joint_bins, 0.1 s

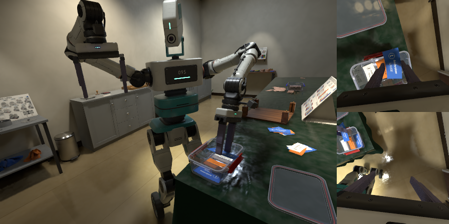R joints -3 119 27 100 -56 105 -157, 347 -413 378, 0 0 -100, 0 -100 0, 128. L joints 108 10 -123 82 115 -48 80, 529 -21 113, 13 -27 -95, 31 -90 29, 59. Torso joints 327. Base. Camera 970 -407 464, -89 33 -30, 37 93 -8

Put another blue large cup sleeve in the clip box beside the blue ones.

128 128 128 128 128 128 128 255 131 125 126 137 123 136 145 98 128 128 128 128
